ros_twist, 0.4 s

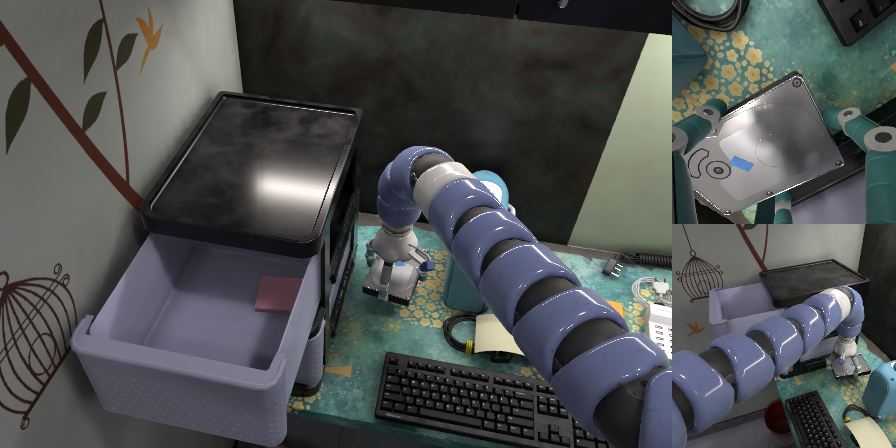R 884 -225 104, 0 0 -100, 40 92 0, 103, tips 0 -67 147, 42 24 148, -55 31 148. Camera 239 332 1060, 61 -39 -69, -54 -84 1

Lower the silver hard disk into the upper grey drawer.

twist: {linear: {x: -0.048, y: 0.009, z: 0.204}, angular: {x: -0.05, y: 0.06, z: 0.14}}
gripper: {position: 0.088}
thumb: {thumb_x: 0.000, thumb_y: -0.006, thumb_z: 0.001}
index: {index_x: 0.000, index_y: 0.000, index_z: 0.000}
middle: {middle_x: 0.000, middle_y: 0.000, middle_z: 0.000}
